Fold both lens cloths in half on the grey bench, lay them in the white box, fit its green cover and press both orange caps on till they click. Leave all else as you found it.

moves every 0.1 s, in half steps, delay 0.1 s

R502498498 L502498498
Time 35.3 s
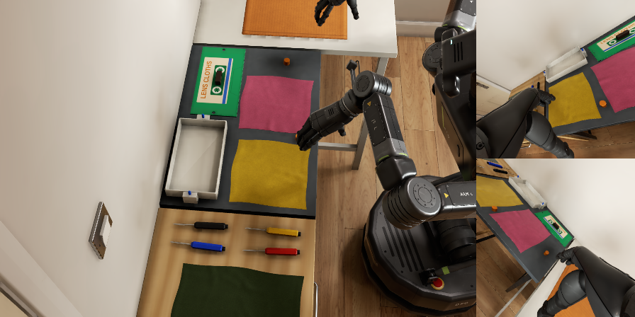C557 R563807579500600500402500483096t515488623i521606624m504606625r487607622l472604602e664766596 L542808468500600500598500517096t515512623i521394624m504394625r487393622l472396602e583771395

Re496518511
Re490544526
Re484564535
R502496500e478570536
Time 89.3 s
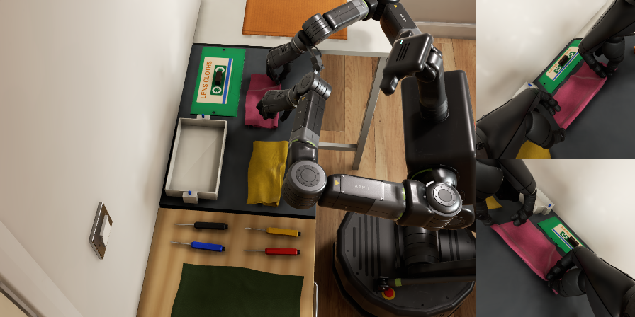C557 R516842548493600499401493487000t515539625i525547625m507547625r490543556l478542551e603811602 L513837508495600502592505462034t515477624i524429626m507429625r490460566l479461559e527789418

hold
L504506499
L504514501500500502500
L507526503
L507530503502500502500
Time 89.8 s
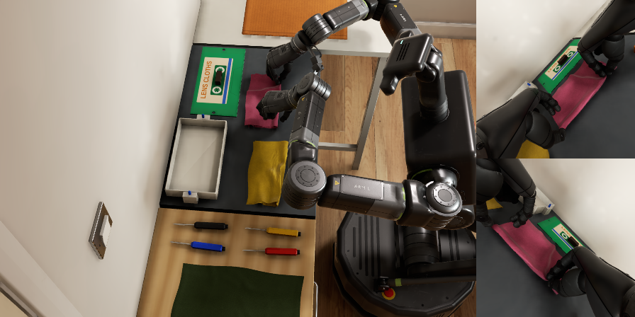C557 R516842548493600499401493487000t515539625i525547625m507547625r490543556l478542551e603811602 L513838509495600502592506462034t515477624i524429626m507429625r490460566l479461559e527790419

L506528501
L504518499
L502508500
hold
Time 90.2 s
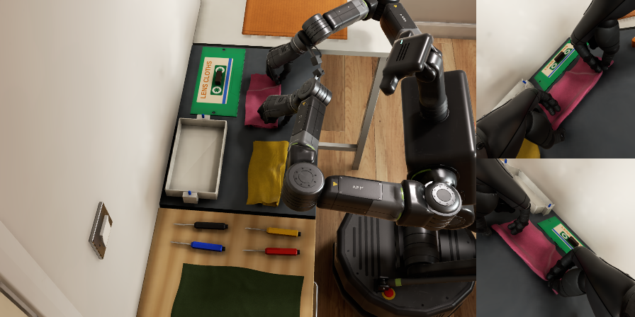C557 R516842548493600499401493487000t515539625i525547625m507547625r490543556l478542551e603811602 L513844509494600503592506462034t515477624i524429626m507429625r490460566l479461559e526794419

Lt501501500
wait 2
L501500496500500502500t501496500i500506500m500505500
L499500496
L497500496501500504500i500506500m500505500
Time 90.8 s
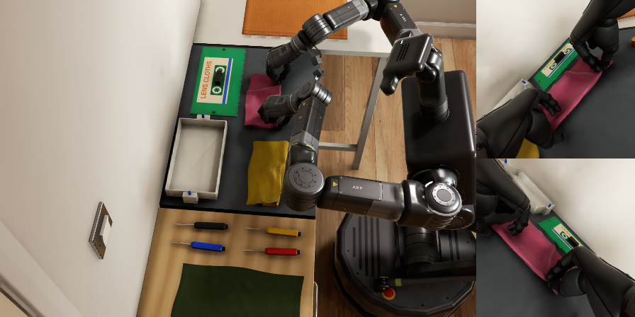C557 R516842548493600499401493487000t515539625i525547625m507547625r490543556l478542551e603811602 L514844509494600503592507462033t514477624i524430626m507430625r490460566l479461559e526794419

L493500497501500506500t500495500i500506500m500505500
L493500497501500506500t500495500i500506500m500505500
L493500495503500506500i500506500m500505500
L493502495t500494500i500507500m500505500
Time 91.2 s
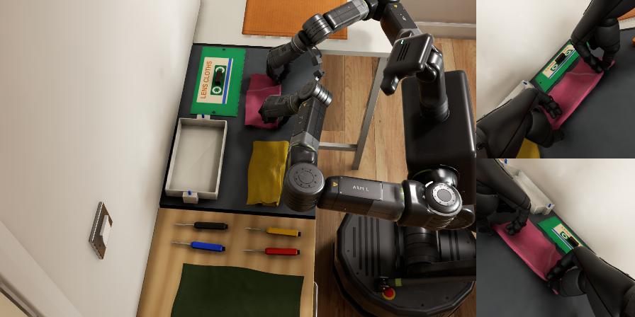C557 R516842548493600499401493487000t515539625i525547625m507547625r490543556l478542551e603811602 L513843509492600504592509462024t515476625i524438626m507437625r490460566l479461559e526794419

L493502495501500504500t500493500i500506500m500505500
L491502495i500507499m500505500
L489502496497498496500t499491499i500507499m500505500
L489500498496498490500t499491499i500506499m500505500
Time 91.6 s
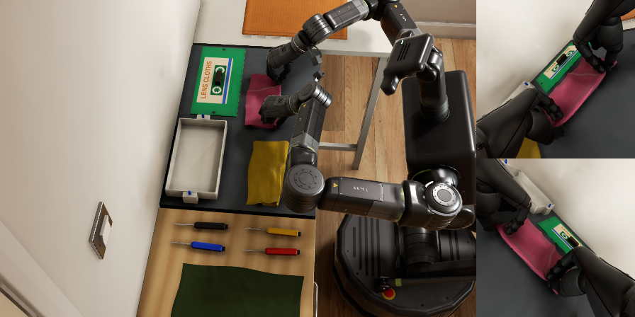C557 R516842548493600499401493487000t515539625i525547625m507547625r490543556l478542551e603811602 L512843509490599505592511461013t516472625i524445626m507443625r490460566l479461559e526794418

L491498497496500488500t499492499i500505500m500505500e501496506
L494496499496500490500t500493499i499505499m500505500e503492506
L495494497496500490500t500494500m500505500
L498496498497500492500t500494500m500506500
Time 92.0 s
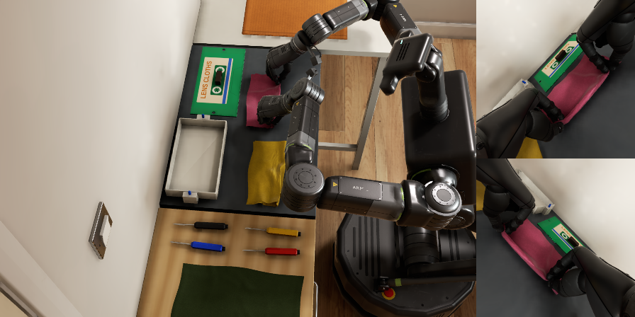C557 R516842548493600499401493487000t515539625i525547625m507547625r490543556l478542551e603811602 L510843509498600501592503462000t515465625i524451625m507449626r490460566l479461559e526793419

L498498498t500493499
Li499503499m499504498
R500496498 L500496498t500487496i498505498m499506496r500500498l500500499
R498488498502500498500 L502488498500500502500t501481494i497508497m498509495r500500497l500500497
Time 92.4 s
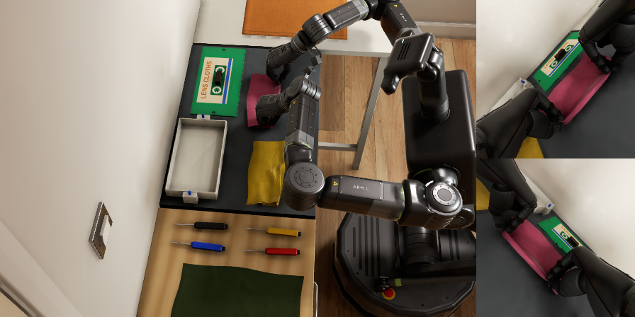C557 R516842548493600499401493487000t515539625i525547625m507547625r490543556l478542551e603811602 L509843509501600500592500462000t515464626i524452625m507451627r490460566l479461559e527793419

R494480499501500496500 L502474498501500504500t501480493l501500497
R489468498 L498460498503500506500r500500497
R486460498 L494452499503500508500m500509495r500500497l501499498
R486458500501500504500 L492456499504500510500l501500498
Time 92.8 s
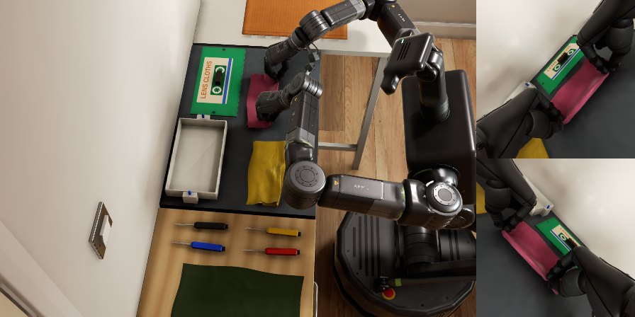C557 R514838548495600499401495487000t515539625i525547625m507547625r490543556l478542551e600811601 L509838509498600501592503462000t515463625i523452625m505451626r490460562l479461556e527791419

R488468500499500504500 L492466501503500508500r500500497l500500498
R494482499501500504500 L494482499l500500498
R500492498500500502500 Lr500499497l500500498
Ll500499498
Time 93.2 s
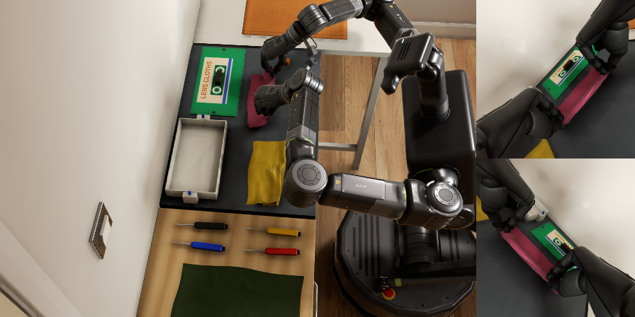C557 R512832549493600499401493487000t515539625i525547625m507547625r490543556l478542551e597810600 L507832509494600503592507462000t515463625i523452625m506451626r490460559l479460554e527788419

Lr500499498l500499498
hold
Lr499499498l500499499
Ll500499499
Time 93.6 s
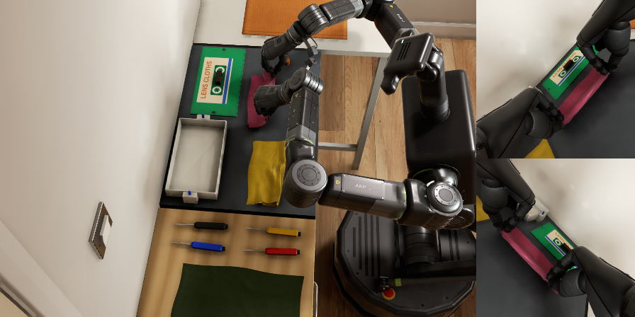C557 R512832549493600499401493487000t515539625i525547625m507547625r490543556l478542551e597810600 L507832509494600503592507462000t515463625i523452625m506451626r490458557l478459551e527788418

Lr499499499
R498492498 L500492500500500502500r500498499
R492484499500500502500 L494484499
R482466501499500504500 L482468501503500504500
R470448503499500506500 L470448501503500506500e504476501
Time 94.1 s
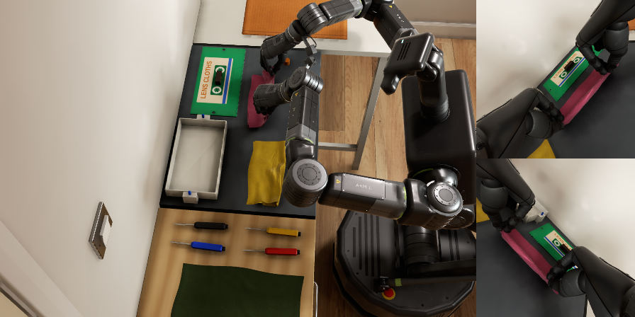C557 R511831549492600499401492487000t515539625i525547625m507547625r490543556l478542551e596810600 L506831510493600503592508462000t515463625i523452625m506451626r490457556l478458551e527788419

R460430505499500508500e460488488 L460430503504500510500e509466503
R456424505500500510500e457482485 L456422505504500510500e509466505
R454418502498500512500 L454420502506500511500e509470505
R453420496498500512500 L453420496506500513500
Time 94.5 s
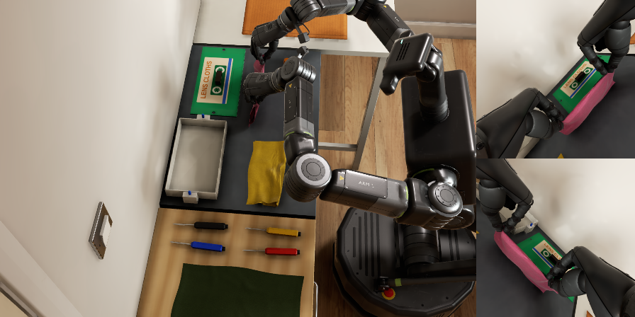C557 R502817550486599498402486487000t515539625i525547625m507547625r490543556l478542551e589808598 L497817511487599505591514462000t515463625i523452625m506451626r490457555l478458551e529782419

R450434480498500512500 L450436478506500513500i498508497
R444454457500500512500 L446454454504500512500
R440476433500500510500 L442476431503498508500
R440490417499498506500 L442490416503498506500
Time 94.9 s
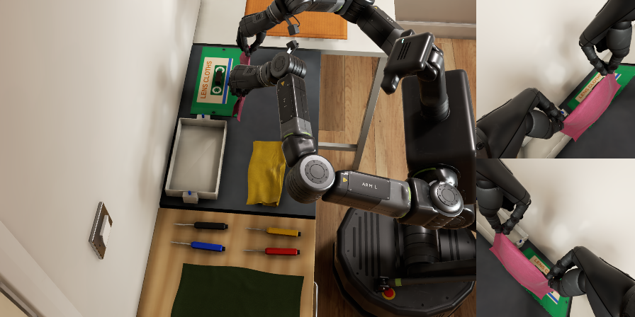C557 R491806545479598497403479487000t515539625i525547625m507547625r490543556l478542551e579805593 L486806505479597508590522463000t515463626i524453625m506451626r490457555l478458551e530778415

R441496410499498506500 L443498410503498506500e498514427
R440498409501498506500e430496443 L444500408e502514427
R441500410501498506500e435492440 L445498410501498504500e505516432
R441496410499498506500 L443496410503498506500e506518438
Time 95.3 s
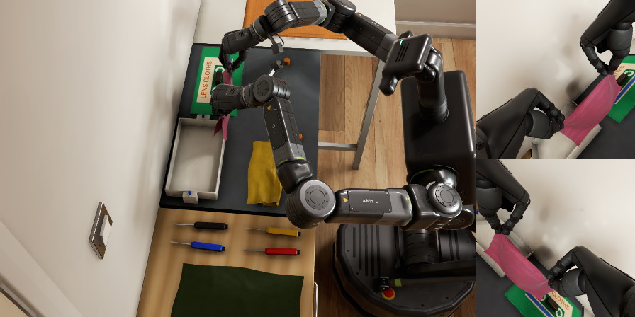C557 R478806527476597497404475486000t515539625i524547625m507547625r490543556l478542551e564805582 L474806488477597510590525464000t515463626i525453625m506451626r490457555l478458551e529781401

R441500410499500506500 L442498408e508520440
R441498410499500506500 L442500408501498504500e509520446
R441498410499498506500 L441500410501498506500e510522450
R441500412499498506500 L441500412503498506500e511518456
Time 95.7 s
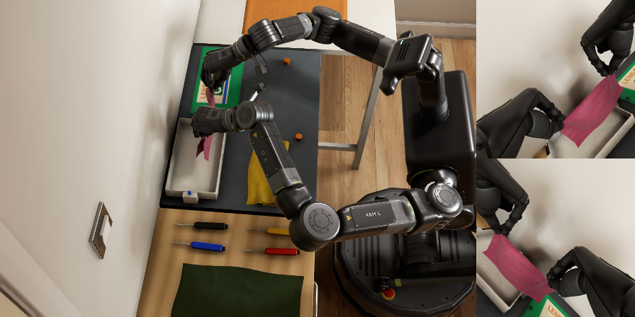C557 R465806509472596496405472485000t515539625i524547625m507547625r490543556l478542551e552802568 L461806470473596510589529465000t515463626i525453625m506451626r490457555l478458551e531784388

R435506426499498506500 L437506425503498506500e505522471
R429512451499500508500 L431512449503498508500e495524497
R432522479499500508500 L433522477501500506500e490522516
R445520497 L444518495501500506500e488518526
